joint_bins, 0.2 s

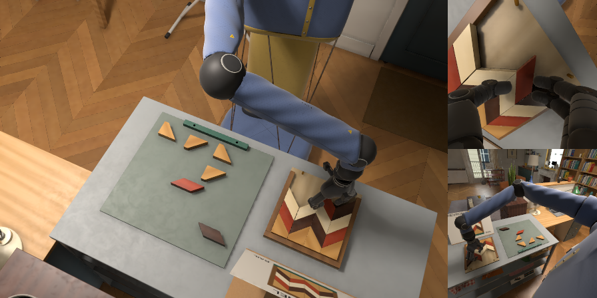R joints 92 -4 -112 85 -68 3 58, 699 227 53, 1 -1 -100, -52 86 -1, 35, tips 0 -30 159, 15 28 160, -15 28 160. Torso joints 815. Camera 1303 -52 1411, -48 -7 -88, -18 98 2

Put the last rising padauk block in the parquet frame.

134 140 125 142 131 128 120 60 128 128 128 128 128 128 128 128 128 129
